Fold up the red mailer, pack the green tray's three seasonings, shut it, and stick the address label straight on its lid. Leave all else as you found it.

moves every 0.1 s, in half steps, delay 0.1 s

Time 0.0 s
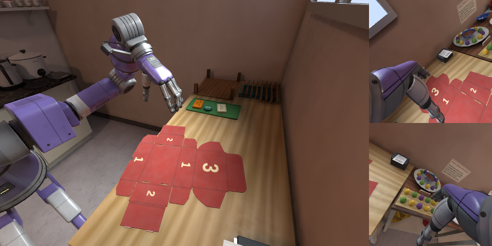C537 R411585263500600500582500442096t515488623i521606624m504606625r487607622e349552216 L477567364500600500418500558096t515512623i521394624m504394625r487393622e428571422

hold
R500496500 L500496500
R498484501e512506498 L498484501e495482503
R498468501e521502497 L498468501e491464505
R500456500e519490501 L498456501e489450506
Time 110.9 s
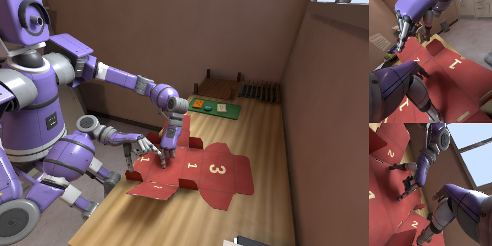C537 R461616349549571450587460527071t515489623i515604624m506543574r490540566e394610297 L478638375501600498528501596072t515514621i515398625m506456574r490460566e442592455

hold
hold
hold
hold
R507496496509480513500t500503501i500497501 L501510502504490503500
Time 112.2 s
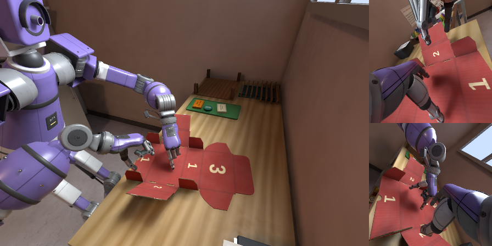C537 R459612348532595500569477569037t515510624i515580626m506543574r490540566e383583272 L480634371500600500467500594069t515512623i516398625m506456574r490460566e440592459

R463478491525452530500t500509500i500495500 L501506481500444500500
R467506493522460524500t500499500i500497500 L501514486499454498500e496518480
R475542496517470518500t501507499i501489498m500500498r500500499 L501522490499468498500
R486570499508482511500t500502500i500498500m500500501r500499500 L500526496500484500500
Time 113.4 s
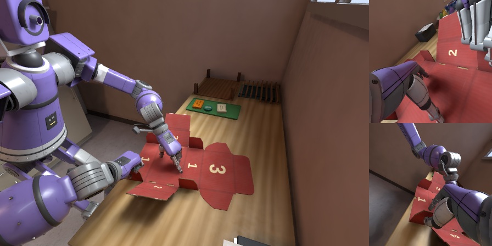C537 R448627347501596528542474587010t515529624i515564625m506543574r490540566e379585271 L481639366501600499427501568074t514515622i514396624m506456574r490460566e438598453

Rt500504500i500495500 Lt502494502
Rt500504500i501495500 Lt503493502
Rt500504500i501495500 Li502496499
Rt500505500i501495500 Lt503492503
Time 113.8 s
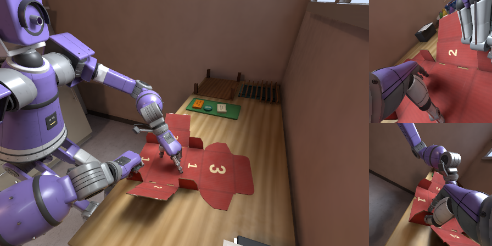C537 R448627347501596528542474587003t515533624i516558626m506543574r490540566e379585271 L481639366501600499427501568074t514515622i515395623m506456574r490460566e438598453

Rt499505500i500495500 Lt503491503
Rt499505500i500495500
Rt500502500 Lt503490503
Rt501509497i502491496m500500499r500500499
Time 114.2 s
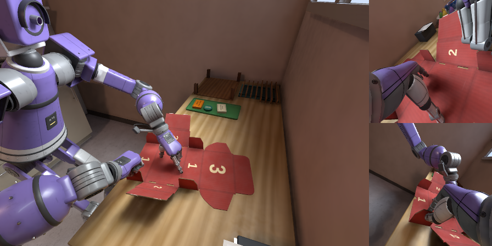C537 R448627347501596528542474587000t515538625i516554626m506543574r490540566e379585271 L481639366501600500427501568074t515515622i515394624m506456574r490460566e438598453

Rt502517493i503484493m500500497r500500497 Lt503490503
Rt503525489i504480490
Rm500500497r500500497 Lt503489504
Ri503483491m500500497r500500497
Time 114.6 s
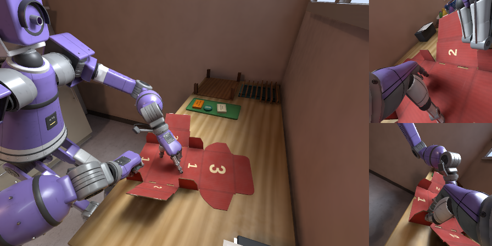C537 R448627347501596528542474587000t515537625i517549625m506543572r490540564e379585271 L481639366500600500427501568074t515514622i515394623m506456574r490460566e438598453

Rt504523490i504481490m500500497 Lt503488504
Rt504521491m500500497r500500497 Li502498499
Lt503488504
Rm500500497r500501497 Li501499500
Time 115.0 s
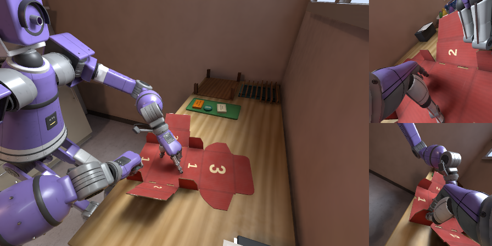C537 R448627347501596528542474587000t514540624i517552625m506543568r490540561e379585271 L481639366500600500427501568073t515514622i515394623m506456574r490460566e438598453

Li501501500
Rm500500497r500501498 Lt503487504i501502501
R506498499 Li501503501
R510496497m500501498r500501498 Li501505502
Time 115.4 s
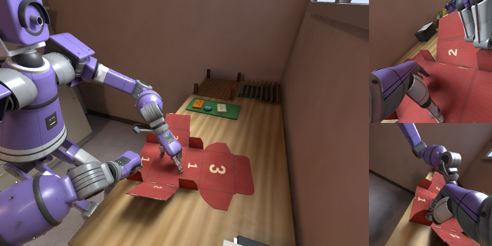C537 R448627347501596528542474587000t514540624i517552625m506544565r490541558e379585271 L481639366500600500427501568073t515514622i515394623m506456574r490460566e438598453

R516494496 Lt503486504i501506502
R522492495 Li501507502
R529492495 Lt503485504i501508502
R536494494 Li502509502
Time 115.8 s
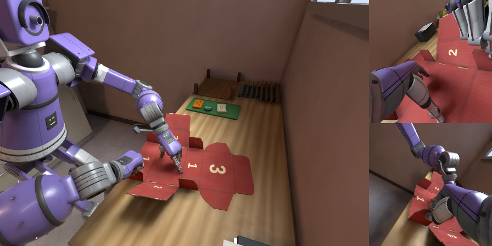C537 R451626346501596528542474587000t515539624i517551625m506545563r490542556e381585272 L481639366501600500427501568073t515514622i515394623m506456574r490460566e438598453

R541496491 Lt504484504i502510503
R543500490 Li502512503
R545508491 Li502514504
R545514491 Lt504483505
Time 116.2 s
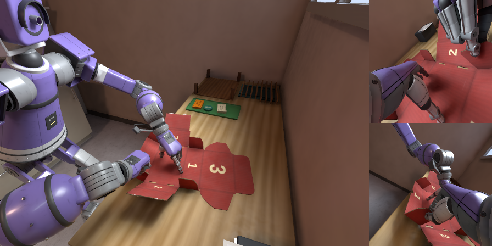C537 R457624345500596528541474587000t516539624i517551625m506545563r490542556e386586274 L481639366501600500427501568073t515514622i515394623m506456574r490460566e438598453

R541520491
R539524492 Lt503482505
R535528492
R528528494 Lt503481505
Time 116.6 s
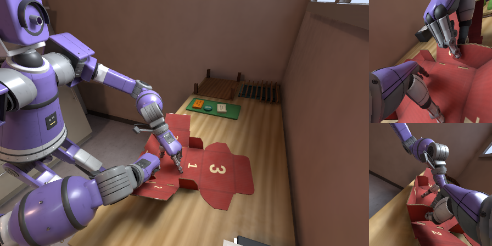C537 R465627344501596528542474587000t516540624i517552625m506545563r490542556e391589278 L481638366501600499427501568073t515514622i515395624m506456574r490460566e438598453

R522526495
R516524496
R512520498 Lt503480505
Rt501516494i503483493r500501500
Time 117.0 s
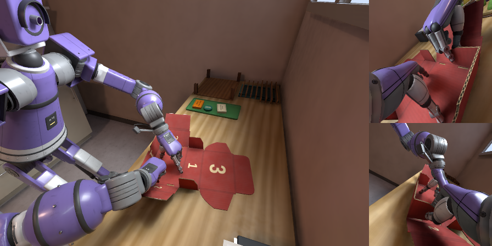C537 R469631343501596528542474587000t516540624i517552625m506545563r490542556e394590281 L481638366501600499427501568073t515514622i515395624m506456574r490460566e438598453

R506510499t500506498i501493498
R505510497t500499500i499500500r500499500 Lt504480504i501514503
Rt500498500i499501499r500499500 Lt504479504
Rt500498500i499501499
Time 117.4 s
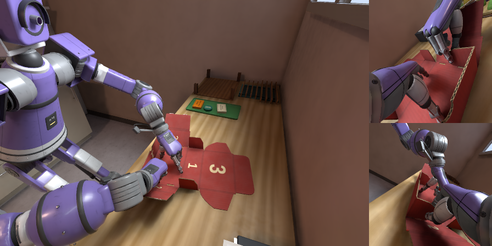C537 R470632343501596528541474587000t516539624i517553626m506545563r490543556e394591281 L481638366501600499427501568073t515514623i515395624m506456574r490460566e438598453

Rt500498500i500502500
Rt500495500i499506500m500500501r500500501
Rt500496500m500500504r500499505 Lt503478505
R502502499i499505500m500499504r500498506
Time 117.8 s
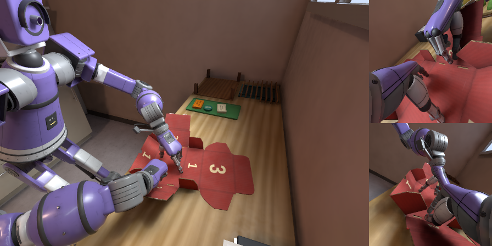C537 R470632343501596528542474587000t516536624i516556625m506545563r490542556e394591281 L481638366501600499427501568073t515514622i515395624m506456574r490460566e438598453

Rm500499507r500498506 Lt503477505
Rt500499500m500500504r500499505
Ri500501500m500501504r500500504
Rt499499501m500500502
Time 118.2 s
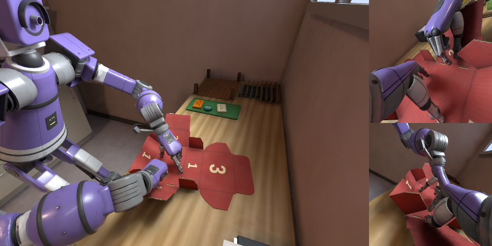C537 R470632343501596528542474587004t516533624i515561625m506543570r490540563e394591281 L481638366501600499427501568073t515514622i515395624m506456574r490460566e438598453

Rm500500502 Lt503476505
Rm500500502 Lt503477505
Rm500500502 Lt503478505
hold
Lt503479505
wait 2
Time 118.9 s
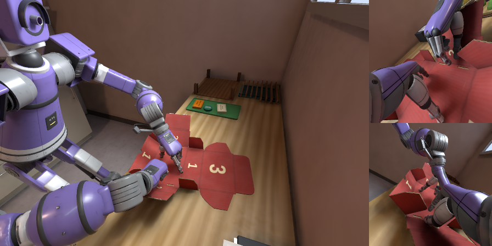C537 R470632343501596528542474587006t515532625i516561625m507544574r490540566e394591281 L481638366501600499427501568073t515514622i515395624m506456574r490460566e438598453

hold
R502470499t500499500i500501500e504482491
R506438499t500497500i499502500e506468485
R519420497495496496500i499503500
R537422493490492490500
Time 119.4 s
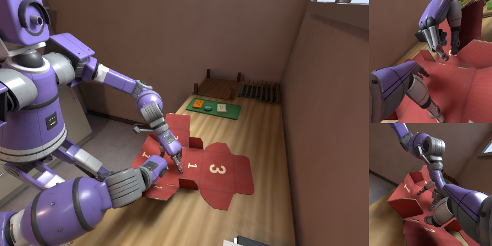C537 R470626343502596528542474587007t515531625i515562625m507544574r490540566e395588280 L481638366501600499427501568073t515514622i515395624m506456574r490460566e438598453

R569452489481486481500t500496500i500504500
R593490486473482476500t500498500i500502500
R596508484472480474500t500496499i500505500
R592512484472482474500t501498499i500502500 Lt503478505
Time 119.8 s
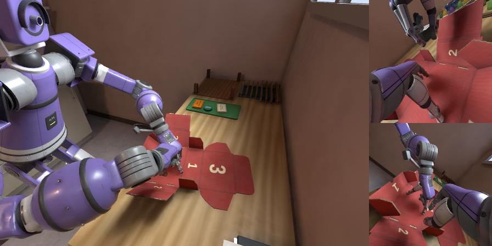C537 R484615340512598515530482594013t515527625i515566625m507544574r490540566e406582285 L481638366501600499427501568073t515514622i515395624m506456574r490460566e438598453

R575512487477484478500t501496500i500504500
R556510490484488484500t500497500e532482530
R530506493490494490500
R511502496
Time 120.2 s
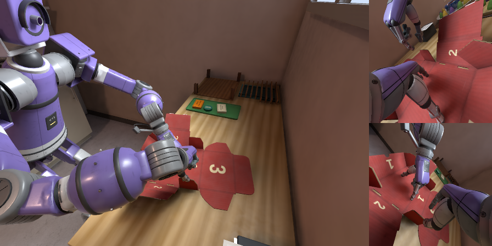C537 R500617337526596502516493598018t515524624i515569625m507544574r490540566e416578294 L481638366501600499427501568072t515513623i515395624m506456574r490460566e438598453

hold
R504504498
hold
hold
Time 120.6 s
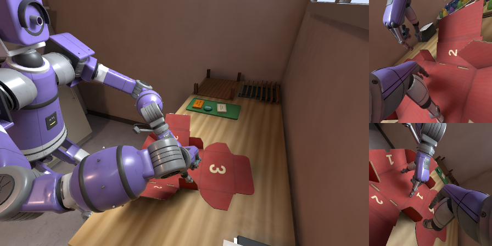C537 R501617337528596500516495599019t515523624i515570625m507544574r490540566e417578294 L481638366501600499427501568072t515513623i515395623m506456574r490460566e438598453

hold
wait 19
R504528500 Lt504478505
R506552499
R506558499
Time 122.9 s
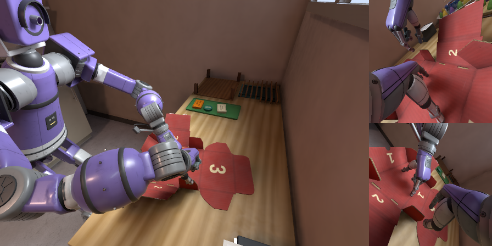C537 R501621337528596500516495599019t515523624i515570625m507544574r490540566e417579295 L481638366501600499427501568072t515513623i515395623m506456574r490460566e438598453

R504546500t500503500i500498500
R504526503t500505500i500496500
R503510505i500496500 Lt503477505
Rt500504500i500496500
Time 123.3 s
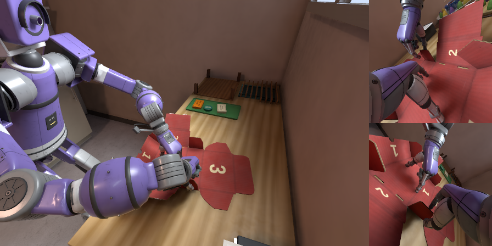C537 R502628337528596500516495599015t515526624i515568625m507544574r490540566e417583297 L481638366501600499427501568072t515513623i515395623m506456574r490460566e438598453

Rt500504499i500495499
R504502500t500500501i500499500 Li502514504
Rt500503500i500496500
hold
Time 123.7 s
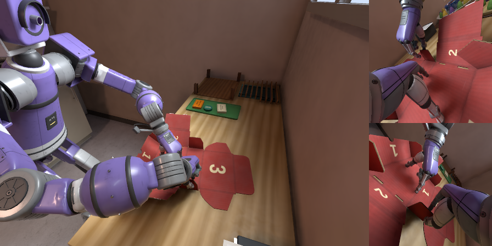C537 R502628338528596500516495599010t515529624i516564625m507544574r490540566e417583297 L481638366501600499427501568072t515513623i515395624m506456574r490460566e438598453

Rt500505500i500496500 Lt503478504
Rt500504500i500496500
Rt500504500i501496500
Rt500504500i501496500
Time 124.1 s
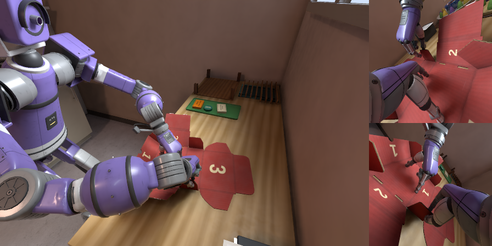C537 R502628338528596500516495599003t515534624i516559625m507544574r490540566e417583297 L481638366501600499427501568072t515513623i515395624m506456574r490460566e438598453

Rt500504500i501496500
Rt500504500i500496500 Lt503477505
Rt500504500i500496500
Rt500504500i500496500 Lt503476505
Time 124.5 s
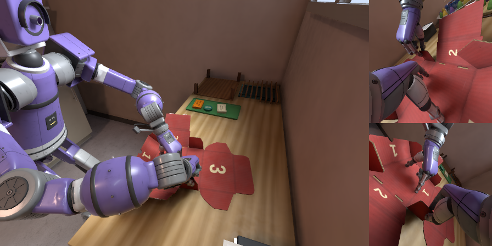C537 R502628338528596500516495599000t515538624i516555626m506544574r490540566e417583297 L481638366501600499427501568072t515513623i515395624m506456574r490460566e438598453

Rt500505498i501495498
Rt501513495i502487494m500500498r500501498
Rt502520491i504480490m500500497r500500497
Rt502521491i504480490m500500497r500500497
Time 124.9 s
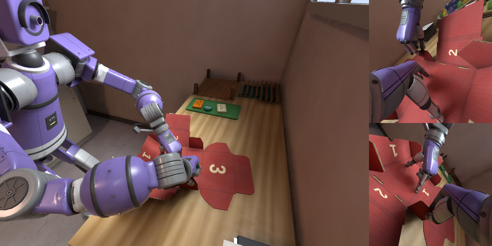C537 R502628338528596500516495599000t515540624i516553625m507544573r490541565e417583297 L481638366501600499427501568072t515513623i515395624m506456574r490460566e438598453

R502502499t502521491i504480490m500500497r500500497 Li501513503
Rm500500497r500500497
Rm500500497
Rm500500497r500501497 Lt503477505
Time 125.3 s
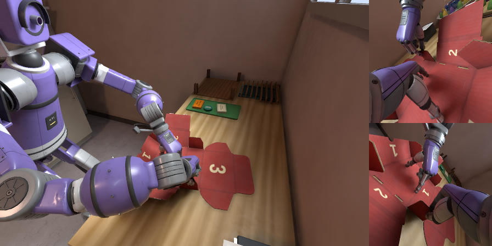C537 R502628338528596500516495599000t515540624i517552625m507544569r490540561e417583297 L481638366501600499427501568072t515513623i515395624m506456574r490460566e438598453

hold
Rm500500497r500501497 Lt503478505
hold
R500500500m500500497r500501498
R497496499
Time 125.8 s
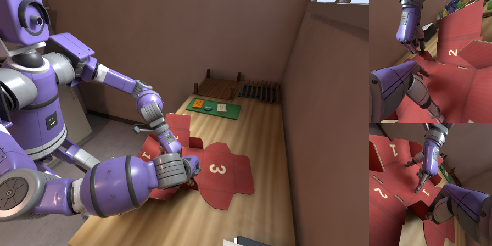C537 R502628338528596500516495599000t515540624i517552625m507544565r490542557e417583297 L481638366501600499427501568072t515513623i515395624m506456574r490460566e438598453

R494494501
R489492501m500501499r500501499
R485490501
R481488503
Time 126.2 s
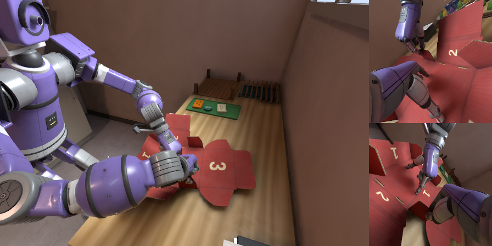C537 R500626338529596500516495599000t515540624i517553625m507545563r490543556e416583295 L481638366501600499427501568072t515513623i515396624m506456574r490460566e438598453

R480488504
R475490504
R471494505
R467498507 Li501513503
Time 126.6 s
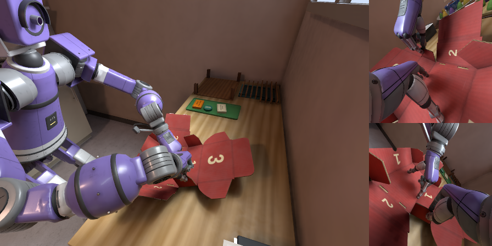C537 R495624339529596500516495599000t514541624i517553625m507545563r490543555e412583292 L481638366501600499427502569072t515513623i515396624m506456574r490460566e438598454

R463502507 L497532504
R461506508t505520491e475500475 L497532504
R461512508e473500476 L496532505
R463516507
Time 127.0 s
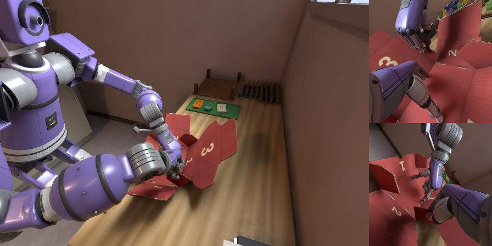C537 R488623340529596500516495599000t513541623i516553625m507545563r490543555e407583287 L481638366501600499427502569070t514512623i515397624m506456574r490460566e438598454

R467520507 L496532505
R472522506 Lt504480504
R477524504 L495532503
R481524503t506520492 L495532503t505481504
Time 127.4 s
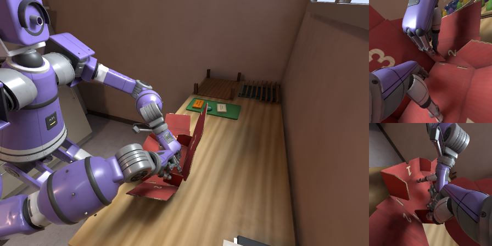C537 R481626341529596500516495599000t514541623i516553625m507545563r490543555e402584283 L480638366501600499427501569069t514511623i515397624m506456574r490460566e438598454

R488520502 Lt505482504
Lt506482504
hold
Lt506483504
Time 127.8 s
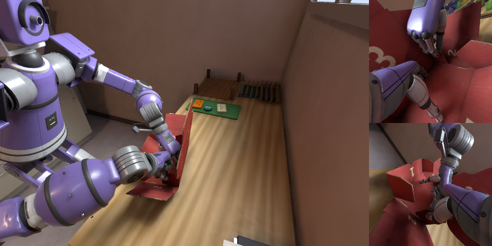C537 R479627342529596500516495599000t514541623i516553625m507545563r490543555e400585282 L480638366501600499427501568069t514511623i515397624m506456574r490460566e438598454

hold
Lt507483504
hold
Lt507484504
Lt508484504
hold
hold
Lt508485504
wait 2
Lt508486504
hold
Rt506520492 Lt508487503
hold
Lt508487503
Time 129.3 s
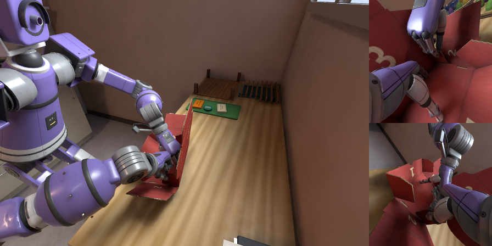C537 R479627342529596500516495599000t515541624i516553625m507545563r490543555e400585282 L480638366501600499427501569070t515512623i515397624m506456574r490460566e438598454

Lt508487503
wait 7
Lt508487504
hold
hold
L491512505t508485504i501514503
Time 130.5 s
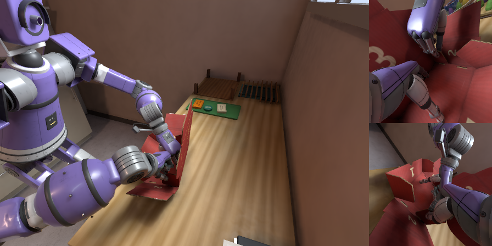C537 R479627342529596500516495599000t515541624i516553625m507545563r490543555e400585282 L480638366501600499428501569070t515512623i515397624m506456574r490460566e438598454

L489490504t504489503i500509503
L489470501t502495501i500504501
L494456501t497502499
L494452501t496503500i499499500
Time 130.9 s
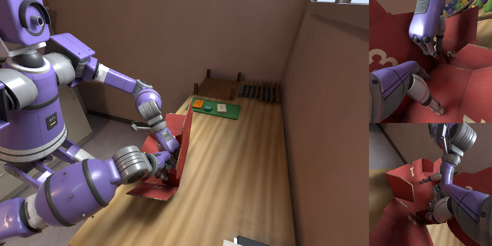C537 R479627342529596500516495599000t515541624i517553625m507545563r490543555e400585282 L478635367500600500427500569055t519501626i516405627m506456574r490460566e438598454

L494452501t498494501i500505500m500500497r500500497
L492454502t498498499i499496498m500500501r500501500e514476504
L490454503t499499499i500497498m500500501r500500501
Rt507520491 L490460508500504500500i500498499
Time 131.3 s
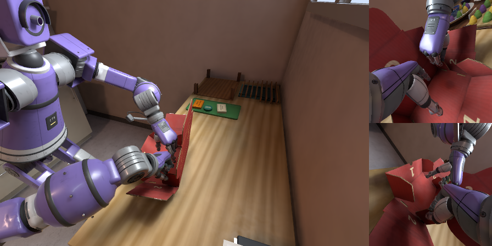C537 R479627342529596500516495599000t515541624i517553625m507545563r490543555e400585282 L477624367500600500427500568052t516500626i515409627m506456573r490460565e441593455

L491464512498508501500t500498499i500503499
L492468518496512500500t500496500i500504500
L492476527493518499500t500495500i500504500
L492486536489524501500i500501500
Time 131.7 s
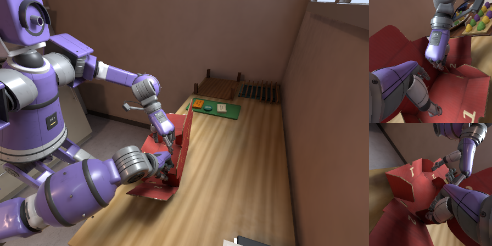C537 R479627342529596500516495599000t516541623i517553625m507545563r490543555e400585282 L475616369501600498431502572051t515499624i515408625m506456574r490460566e442590458

L493492545489528501500t500494500i500506500m500500499r500500499
L493494549488532500500t500498500i500502500m501500500
L493496549487534500500t500495500i500505500m501500500
L493498549487534500500t500496500i500505500m500500501
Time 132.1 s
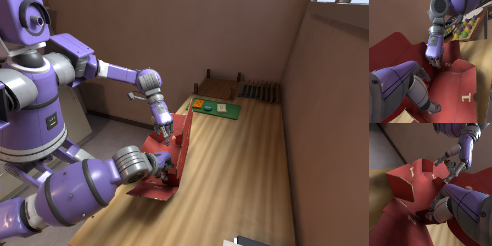C537 R479627342529596500516495599000t516541623i517553625m507545563r490543555e400585282 L473613378500600490447508585044t515494624i515413625m506456574r490460566e436588471

L495498549487534500500t500496500
L496498550487534500500t500496500i500505500
L495498549487534500500t500496500i500505500
L493498549487534500500i500505500
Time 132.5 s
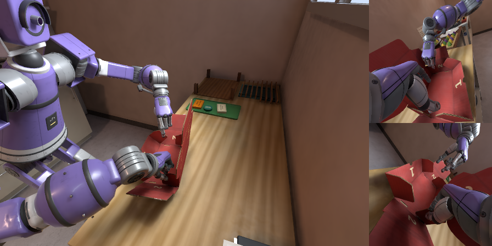C537 R479627342529596500516495599000t516541623i517553625m507545563r490543555e400585282 L471612389496598480471518594037t515490624i515418625m506456575r490460566e430587482

L494498544488530500500t500497500i500504500
L496498527493520499500t500496500
L499500507t500501500i500501500
Lt500494499i500507499m500500499
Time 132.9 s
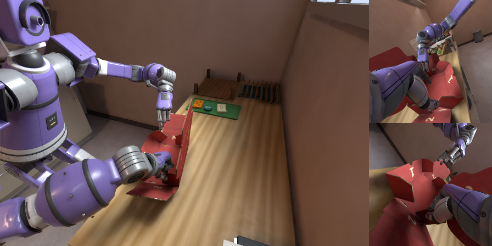C537 R479627342529596500516495599000t516541623i517553625m507545563r490543555e400585282 L469612397492596473491526596030t515485624i515423625m506456575r490460566e426586487

Lt500498500i500501500
L500502500t500495500i500503500
Lt500501500i500497500
Lt500501500
L497502499m500500501e498494505
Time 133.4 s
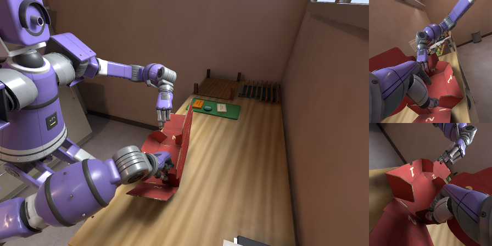C537 R479627342529596500516495599000t516541623i517553625m507545563r490543555e400585282 L469612397492596474491526596025t515481624i515426625m506456574r490460566e426586486

hold
L500500500
hold
hold
R497510499t506525488i505474486 L497530499t500495500i500504500
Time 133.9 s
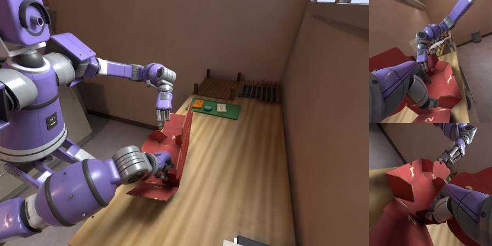C537 R479627342529596500516495599000t516541623i517553625m507545563r490543555e400585282 L469612397492596474491525596027t515483624i515424625m506456575r490460566e426586487

R497512499t507526487i506473485 L496558500
Rt507527487i506472485 L496562502t500495500i500504500
L500550500t500496500i500506500
L501530497t500496500i500504500
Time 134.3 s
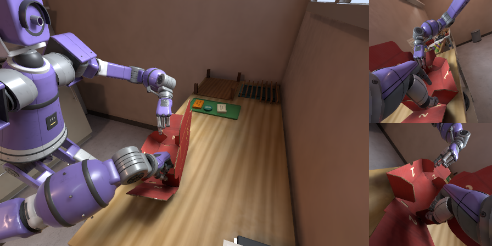C537 R479628342529596500516495599000t516541623i517553625m507545563r490543555e400585282 L468621398491596474491526596021t515478624i515428625m506456575r490460566e423589487

L500510496i500504500
Lt500496500i500504500
Lt500496500
Lt500496500i500504500
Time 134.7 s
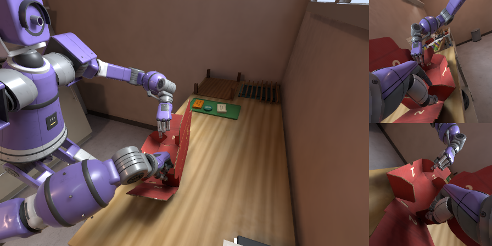C537 R479628342529596500516495599000t516541623i517553625m507545563r490543555e400585282 L468625397492596474491525596014t515474624i516433625m506456575r490460566e423591486

Lt500496500i500504500
Lt500496500i500504500
Lt500496500i500504500
Lt500496500i500504500
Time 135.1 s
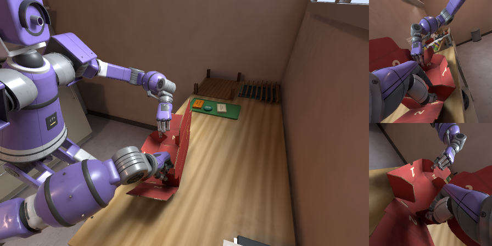C537 R479628342529596500516495599000t516541623i517553625m507545563r490543555e400585282 L468625397492596474491525596007t515469624i516437625m506456575r490460566e423591486

Lt499496500i500504500
Lt499496500i500504500
Lt500496500i501505500
Lt500495500i500505500
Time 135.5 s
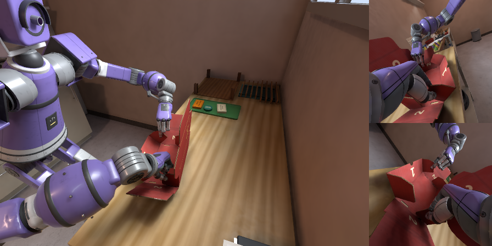C537 R479628342529596500516495599000t516541623i517553625m507545563r490543555e400585282 L468625397492596474491525596001t515465624i516442625m506456575r490460566e423591486

Lt500495500i500505500
Lt500497500i500505500
Lt501490496i502511496m500500498r500500499
Lt503478490i505522489m500500497r500500497
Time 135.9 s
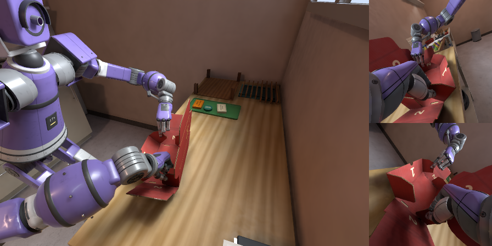C537 R479628342529596500516495599000t516541623i517553625m507545563r490543555e400585282 L468625397492596474491525596000t515462625i516446626m506456575r490460566e423591486

Lt504468484i506527484m500500497
Li505524485m500500497r500500497
Lt505468485i506527485m500500497r500500497
Li506528485m500500497
